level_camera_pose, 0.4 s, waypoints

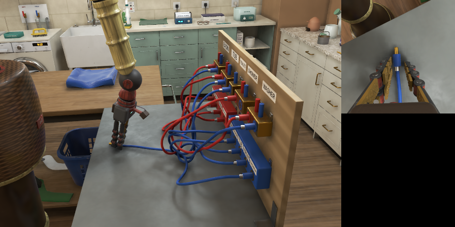R -225 639 1076, -25 96 9, 34 0 94, 28. Base. Camera 664, -2 44 90, 100 4 0
R444660519475596509534500594028 B500500500

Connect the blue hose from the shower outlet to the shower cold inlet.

R443660519474596510534500594000
